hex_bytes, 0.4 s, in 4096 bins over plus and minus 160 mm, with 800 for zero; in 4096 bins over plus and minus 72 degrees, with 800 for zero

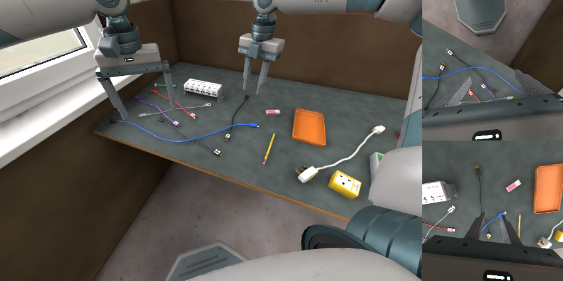R 157 307 542, 2 100 0, 78 -2 -63, 45. L -183 283 375, 0 100 1, -96 0 -28, 128. Camera 1253, 0 75 67, 100 0 0

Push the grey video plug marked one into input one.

5124759477F6813AE8A5E90681579E800800800000
